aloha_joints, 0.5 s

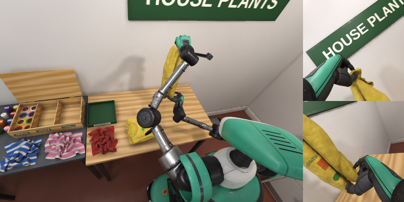R joints 55 -3 -61 97 -36 -102 143, 579 62 251, 91 28 -30, 30 -95 0, 37, tips 15 11 124, 15 83 125, 7 43 74, -10 41 66, -22 39 60. L joints 107 22 -48 82 41 -72 34, 644 52 574, 65 -17 -74, -71 19 -67, 0, tips 16 -43 122, 16 -59 125, 7 -45 62, -10 -43 56, -22 -42 51. Torso joints 232. Base. Camera -17 449 971, 60 -24 -76, -25 -96 10
[1.861, 0.389, -0.833, 1.436, 0.721, -1.258, 0.595, 0.00, 0.016, -0.043, 0.122, 0.016, -0.059, 0.125, 0.007, -0.045, 0.062, -0.010, -0.043, 0.056, -0.022, -0.042, 0.051, 0.964, -0.049, -1.060, 1.686, -0.626, -1.788, 2.500, 0.38, 0.015, 0.011, 0.124, 0.015, 0.083, 0.125, 0.007, 0.043, 0.074, -0.010, 0.041, 0.066, -0.022, 0.039, 0.060, 0.232, 0.000, 0.000, 0.000]

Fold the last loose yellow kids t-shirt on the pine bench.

[1.861, 0.390, -0.833, 1.437, 0.721, -1.259, 0.596, 0.00, 0.019, -0.069, 0.108, 0.022, -0.031, 0.110, 0.007, -0.045, 0.062, -0.011, -0.043, 0.056, -0.021, -0.041, 0.052, 1.049, -0.102, -1.110, 1.548, -0.604, -1.884, 2.597, 0.33, 0.015, 0.014, 0.124, 0.015, 0.080, 0.125, 0.006, 0.043, 0.074, -0.010, 0.041, 0.066, -0.021, 0.039, 0.060, 0.232, 0.000, 0.000, 0.000]
